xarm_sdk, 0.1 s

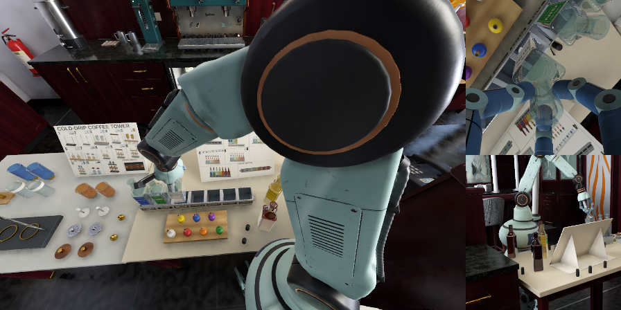R 407 263 1042, 27 13 -95, 95 -19 25, 21, tips 0 -19 145, 17 9 146, -15 9 145. Base. Camera 41 180 1552, 58 -26 -77, -41 -91 0
arm.set_servo_cartesian([406.8, 262.8, 1041.6, 165.5, -10.1, 81.4])
arm.set_gripper_position(124)
arm.move_thumb(0.0, -18.6, 144.5)
arm.move_index(16.8, 9.4, 145.8)
arm.move_middle(-14.6, 9.2, 144.8)
base.move(0.0, 0.0, 0.0)

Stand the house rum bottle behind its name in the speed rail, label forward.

arm.set_servo_cartesian([393.7, 257.1, 1040.2, 165.3, -10.2, 81.5])
arm.set_gripper_position(35)
arm.move_thumb(0.5, 4.5, 132.0)
arm.move_index(-16.1, -9.6, 118.3)
arm.move_middle(14.9, -7.4, 121.9)
base.move(-0.2, 0.1, 0.0)
